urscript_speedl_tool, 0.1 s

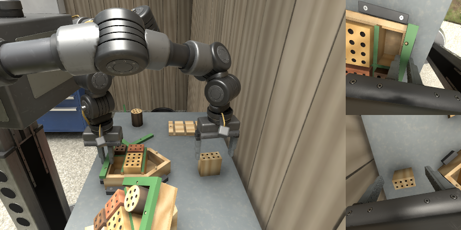R 133 412 509, 1 100 0, -99 1 -15, 95. L -211 476 548, 0 100 0, -100 0 -3, 17. Base. Camera 1392, 1 48 88, 100 -1 0

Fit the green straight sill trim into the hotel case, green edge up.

speedl(in_tool([-0.156, -0.038, 0.008, 0.00, 0.00, 0.00]), a=5) # right
rq_move(36) # right
speedl(in_tool([0.000, 0.000, 0.000, 0.00, 0.00, 0.00]), a=5) # left
rq_move(190) # left
set_base([0.000, 0.000, 0.00])
